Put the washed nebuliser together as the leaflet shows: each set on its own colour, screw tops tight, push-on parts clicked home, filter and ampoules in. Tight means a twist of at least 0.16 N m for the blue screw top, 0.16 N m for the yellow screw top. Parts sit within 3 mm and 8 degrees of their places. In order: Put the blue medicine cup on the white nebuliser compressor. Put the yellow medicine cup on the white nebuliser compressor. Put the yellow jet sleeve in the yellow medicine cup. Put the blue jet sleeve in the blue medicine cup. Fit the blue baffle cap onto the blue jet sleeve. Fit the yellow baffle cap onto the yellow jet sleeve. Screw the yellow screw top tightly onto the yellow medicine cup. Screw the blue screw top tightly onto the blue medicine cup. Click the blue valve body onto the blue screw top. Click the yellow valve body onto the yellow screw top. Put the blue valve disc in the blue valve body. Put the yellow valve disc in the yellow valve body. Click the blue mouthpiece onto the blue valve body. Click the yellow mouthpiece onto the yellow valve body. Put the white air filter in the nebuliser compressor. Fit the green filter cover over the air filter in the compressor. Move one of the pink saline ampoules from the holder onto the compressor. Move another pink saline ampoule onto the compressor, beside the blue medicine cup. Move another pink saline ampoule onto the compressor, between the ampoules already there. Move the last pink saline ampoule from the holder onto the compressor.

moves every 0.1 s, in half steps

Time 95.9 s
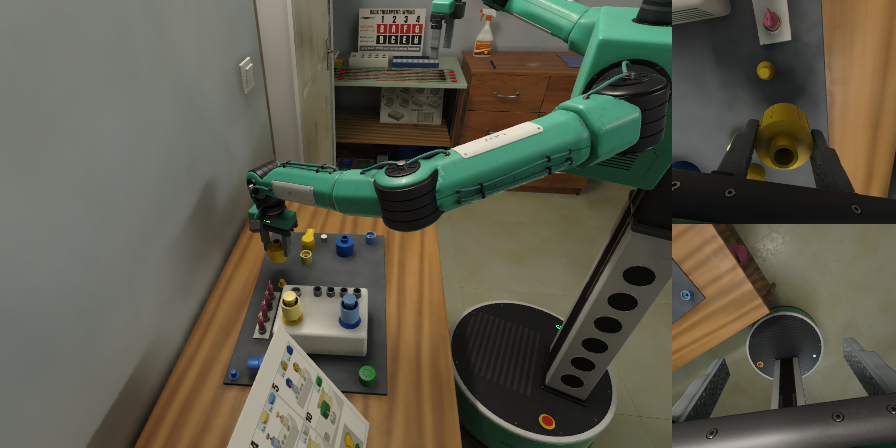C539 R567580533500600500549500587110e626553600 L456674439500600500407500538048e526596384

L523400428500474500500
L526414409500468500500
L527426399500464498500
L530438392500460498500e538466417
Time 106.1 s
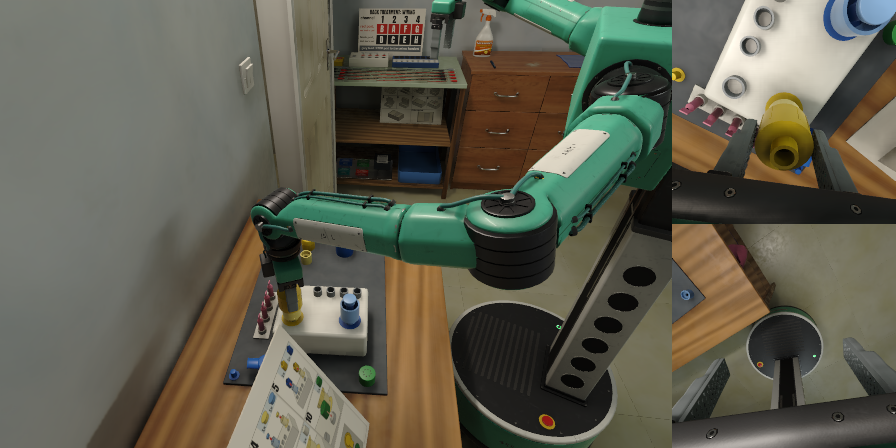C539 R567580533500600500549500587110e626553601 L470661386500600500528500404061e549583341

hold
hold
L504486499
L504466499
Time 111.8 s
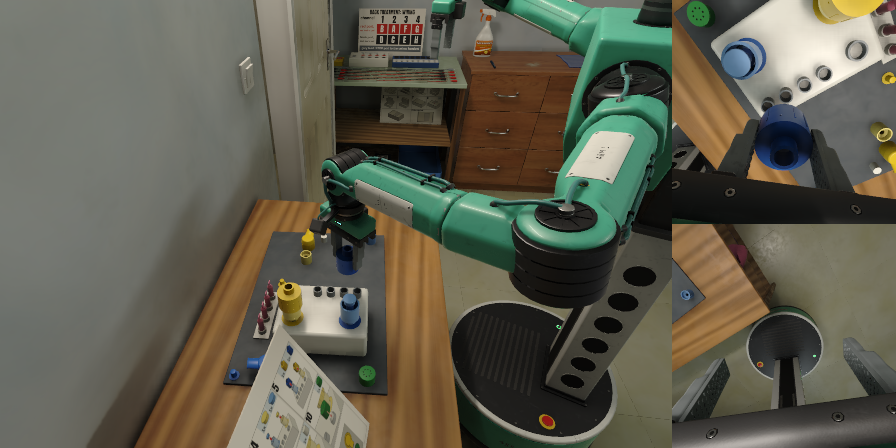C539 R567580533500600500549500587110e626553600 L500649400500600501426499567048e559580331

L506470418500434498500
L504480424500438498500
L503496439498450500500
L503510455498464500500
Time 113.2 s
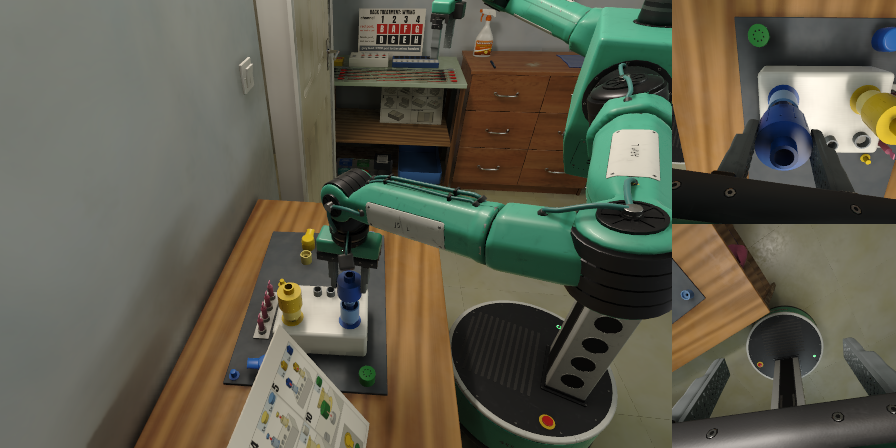C539 R567580533500600500549500587110e626553600 L501650383500600500403500525048e570576324

L504516499
L504522499
L502524502
L502524502
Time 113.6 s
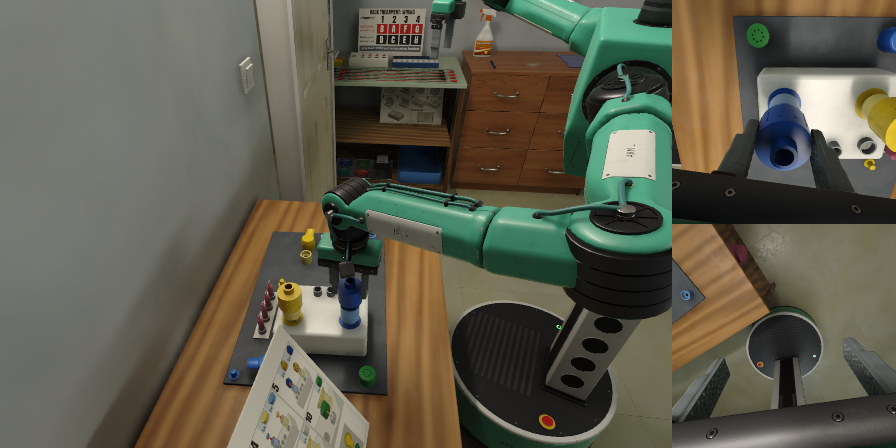C539 R567580533500600500549500587110e626553600 L501655383500600500403500525048e569576324

L502524502500500502500
L504518499
L502512502500504502500
L502504502500528500500
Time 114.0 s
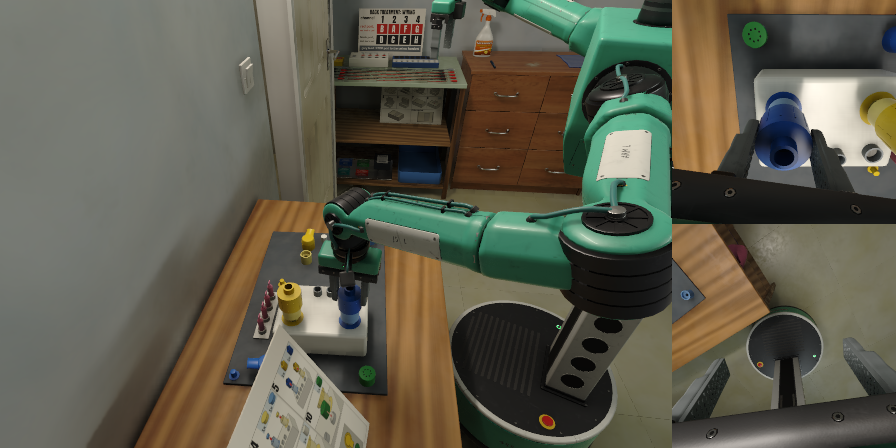C539 R567580533500600500549500587110e626553600 L501659383499600500403499526048e568577325

L502500502500558500500
L502500502500588500500
L502500502500610500500
L502500502500618500500
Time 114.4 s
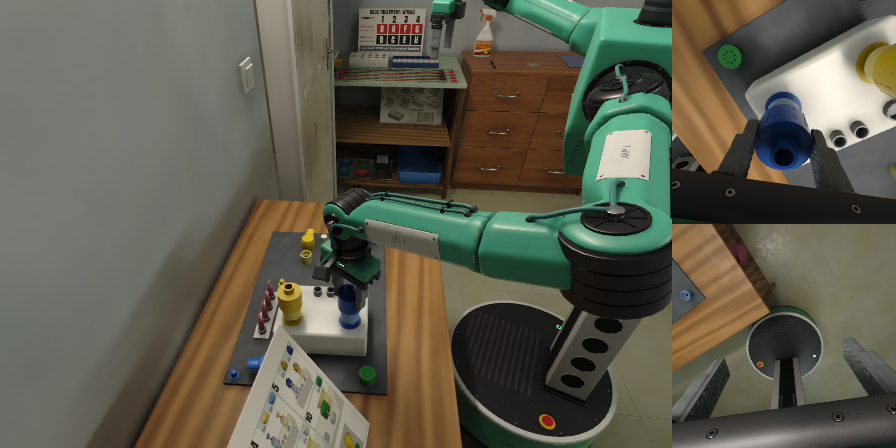C539 R567580533500600500549500587110e626553600 L501659383500600500434499575048e568577325

L503500504500620500500
L503500504500618502500
L503502504500618502500
L503502504500620502500
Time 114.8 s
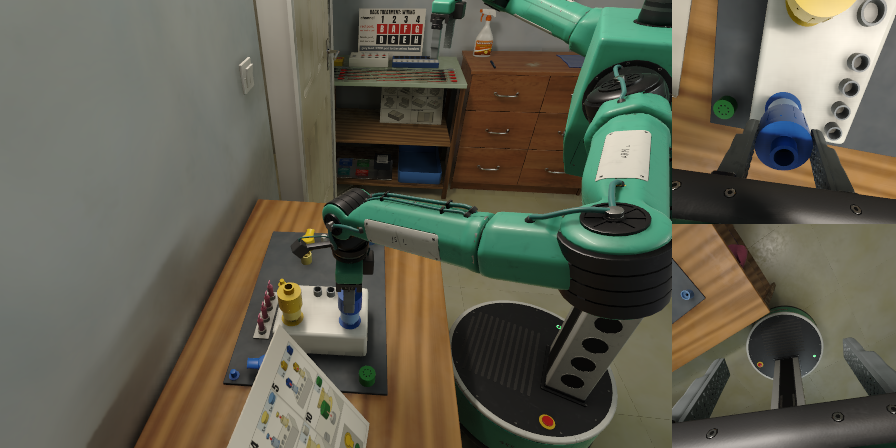C539 R567580533500600500549500587110e626553600 L501659383500600501515500599048e568577325

L505502503500620502500
L505500503500618502500
L505500503498618502500
L505500503498620502500
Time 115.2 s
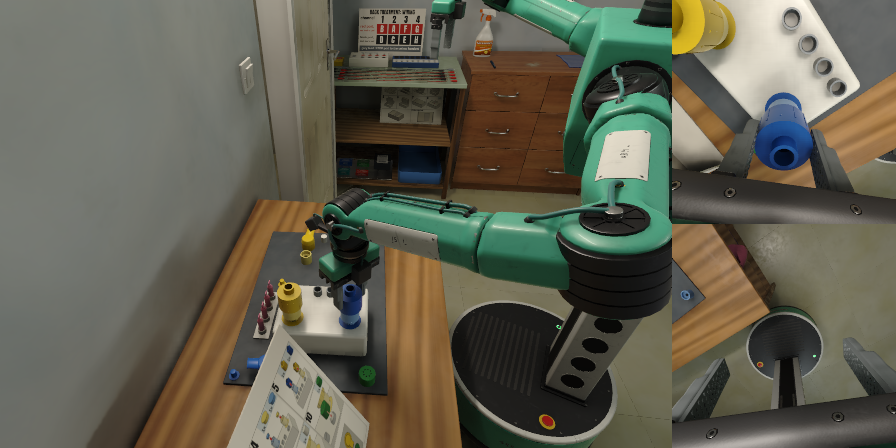C539 R567580533500600500549500587110e626553600 L501659384500600501585500552048e568577325

L504500501500620502500
L504500501500620502500
L504500501500620502500
L504500501500618502500
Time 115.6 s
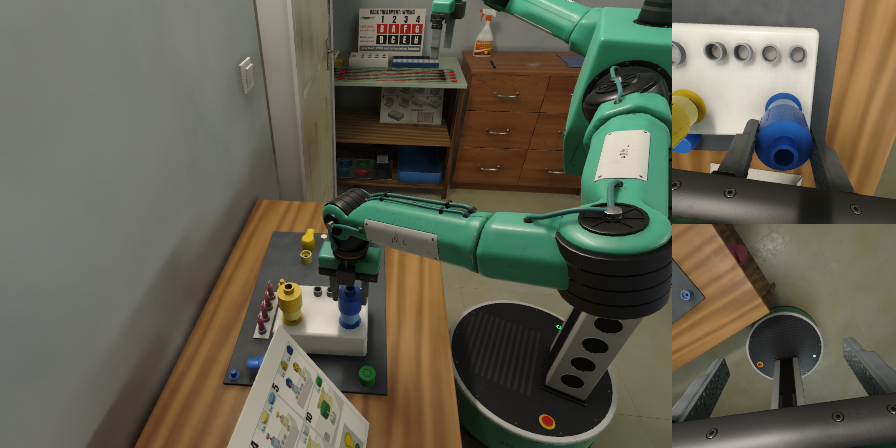C539 R567580533500600500549500587110e626553600 L501660384500600500594500467048e568577325

L504500501500618502500
L504500499501620504500
L504500499501618504500
L504500499500618502500
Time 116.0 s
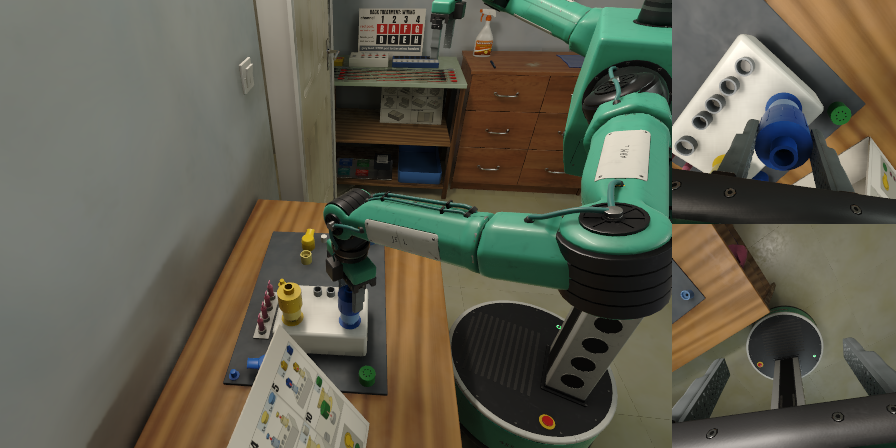C539 R567580533500600500549500587110e626553600 L501660383500600500545500411048e568577325

L504500499502614502500
L504500499502598502500
L504500499500578500500
L504500501500544500500
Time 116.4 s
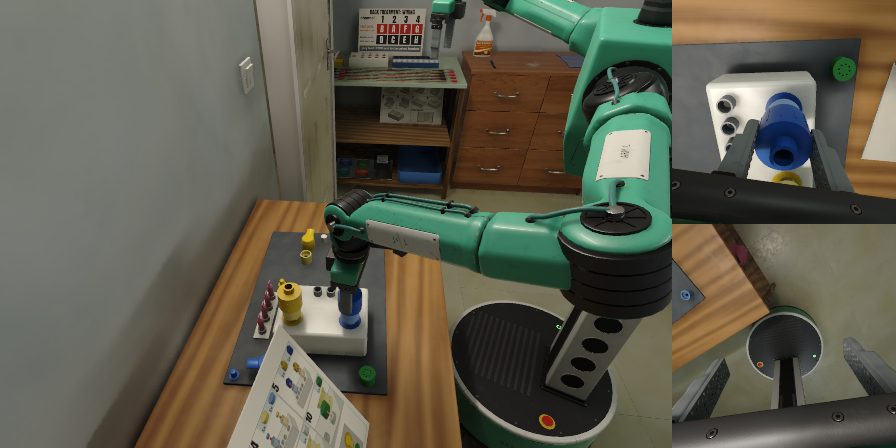C539 R567580533500600500549500587110e626553600 L501660383500600500465500406048e568577325

L504500501502516500500
hold
hold
L502498502500500500500
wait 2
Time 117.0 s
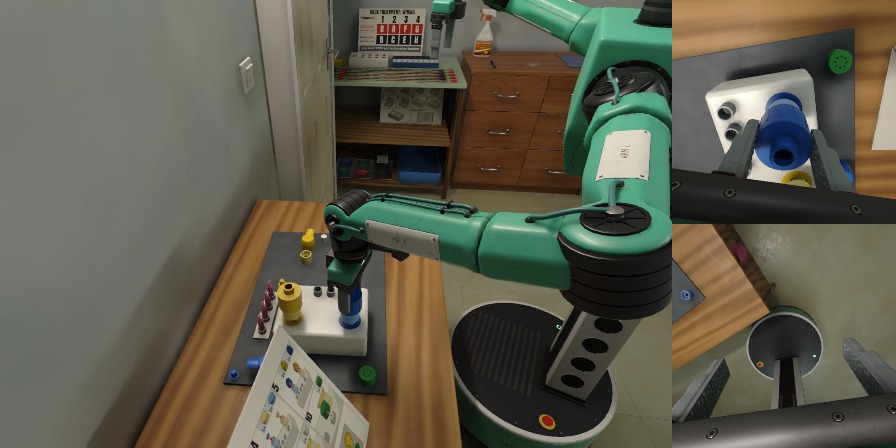C539 R567580533500600500549500587110e626553600 L501660383500600500459500409048e568577325

hold
L502498500500500500515
L502498500500500500512
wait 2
L504496501500498500500
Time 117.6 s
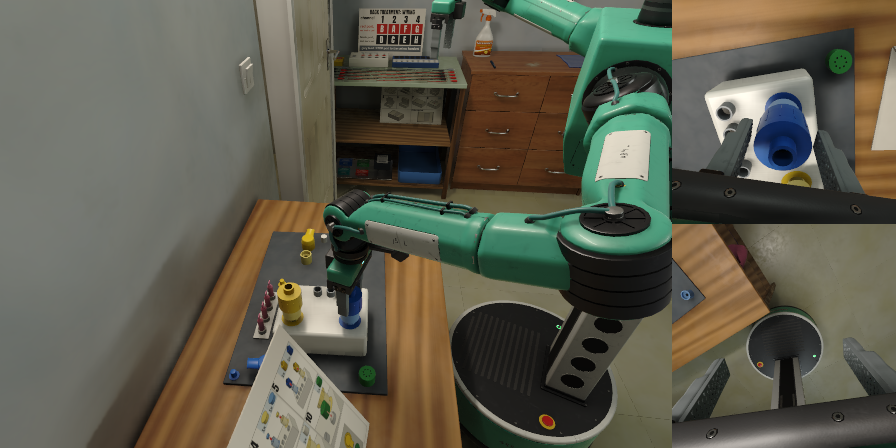C539 R567580533500600500549500587110e626553600 L501660383500600500459500409060e568577325

L502496502500478500500
L502496502500450500500
L502498502500422500500
L502498502500402500500
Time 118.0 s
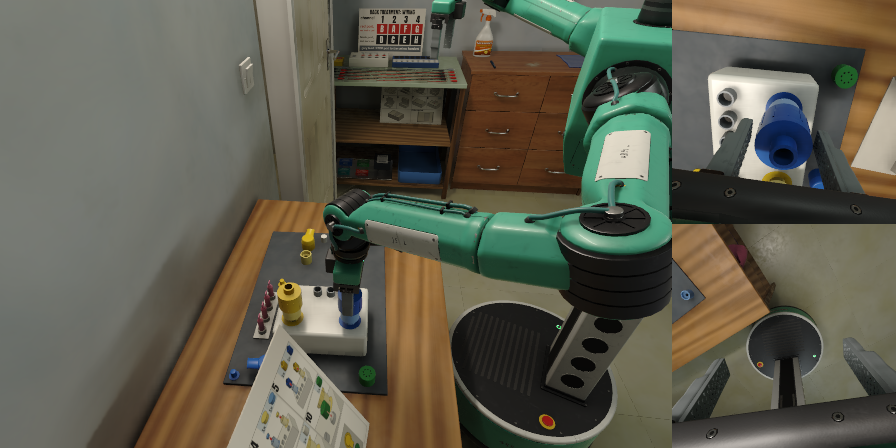C539 R567580533500600500549500587110e626553600 L501660383500600500492500400060e568577325

L502498502500390500500
L502498502500386500500
L502498502500386500500
L502496502500388500500
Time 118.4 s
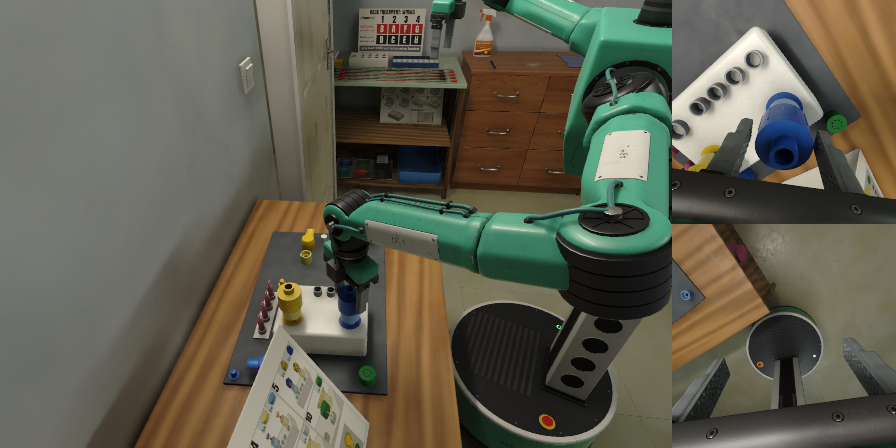C539 R567580533500600500549500587110e626553600 L501660383500600500568500427060e568577325

L504496499500388500500
L504498499500388500500
L502498500502388500500
L502498502502388500500
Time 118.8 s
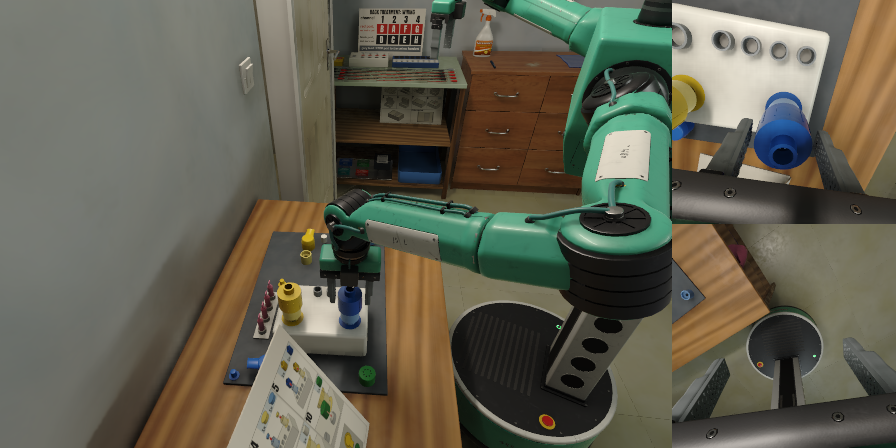C539 R567580533500600500549500587110e626553600 L501660383499600500600501491060e568577325

L502498502500388498500
L502498502500386498500
L502498500500386500500
L504498499500388500500
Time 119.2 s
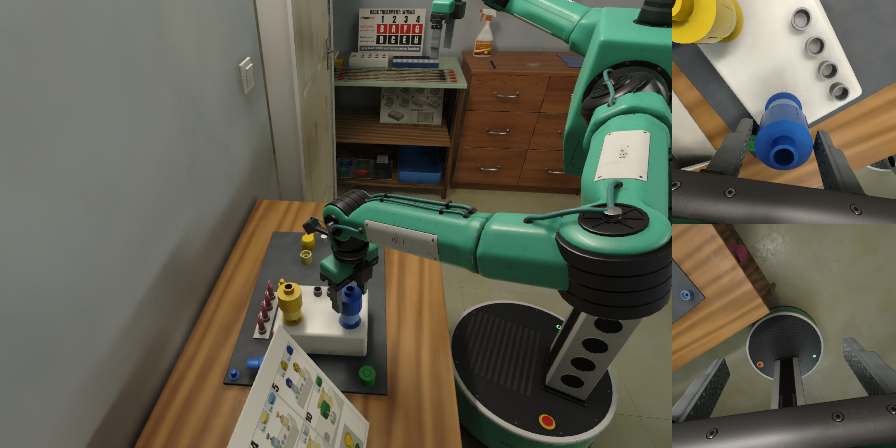C539 R567580533500600500549500587110e626553600 L501660383500600500574500568060e568577325

L504496501500402500500
L502496502500422500479
L502498502500452500500
hold
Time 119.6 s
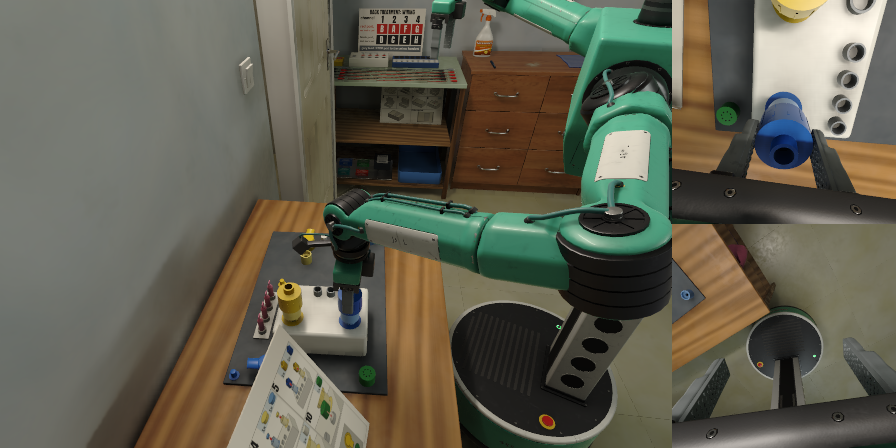C539 R567580533500600500549500587110e626553600 L501660383499600500514500599048e568577325

hold
L504498501500502500500
L504498501500524500500
L504500501500552500500
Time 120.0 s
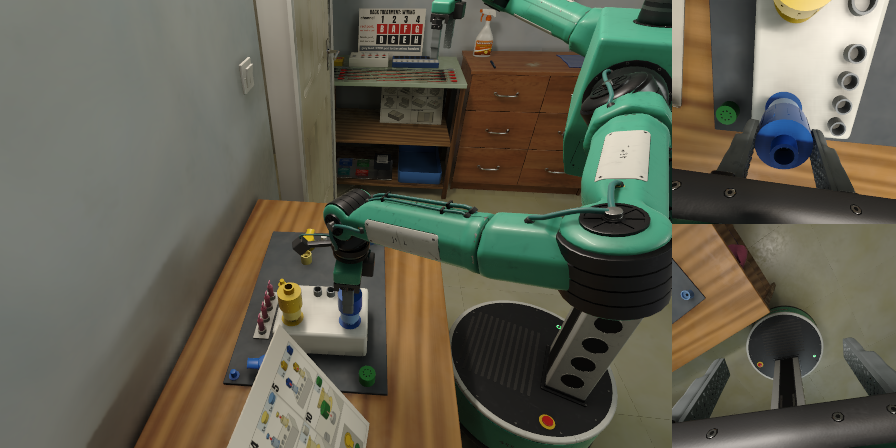C539 R567580533500600500549500587110e626553600 L501660383499600500515500599048e568577325

L504500501500580500500
L504500501500602500500
L504500501500614500500
L504500501500616500500
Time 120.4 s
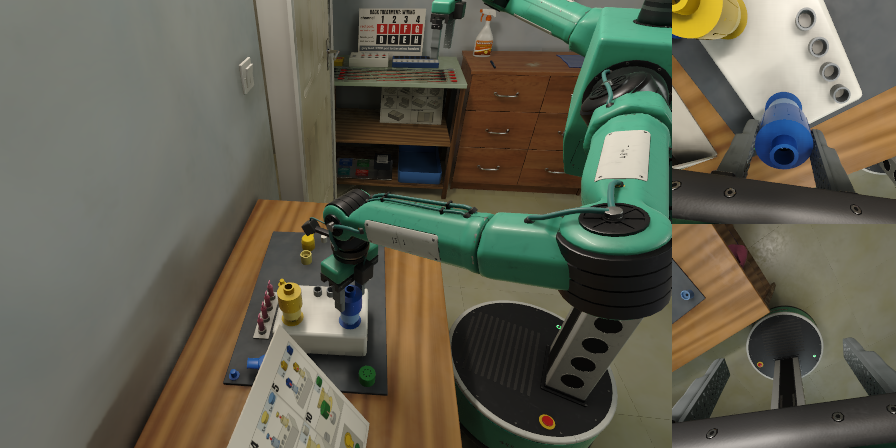C539 R567580533500600500549500587110e626553600 L501660383500600500578500563048e568577325

L502500502500616502500
L502500502500616502500
L502500502500618502500
L502500502500616502500
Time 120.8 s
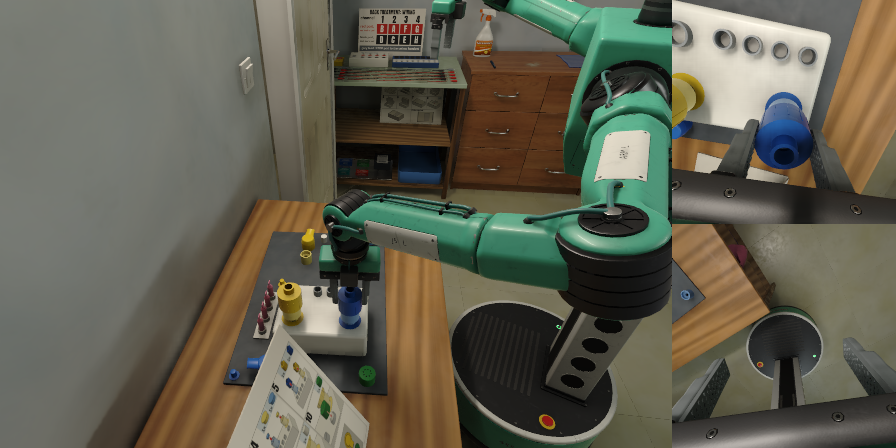C539 R567580533500600500549500587110e626553600 L501660383500600500598500482048e568577325

L502500502500616502500
L502500502500616502500
L502500502500616502500
L502500502502612502500
